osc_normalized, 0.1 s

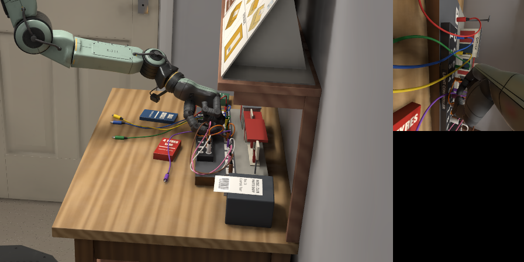R 662 -94 65, 17 -80 -58, 98 20 1, 0, tips 21 42 129, 25 65 132, 8 54 76, -14 51 68. Camera 402 -1720 866, 12 89 -44, 99 -11 5

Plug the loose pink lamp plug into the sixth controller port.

[0.000, 0.000, 0.000, 0.000, 0.000, 0.000, 1.00, 0.000, 0.000, 0.000, 0.000, 0.000, 0.000, 0.000, 0.000, 0.000, 0.000, 0.000, 0.000]
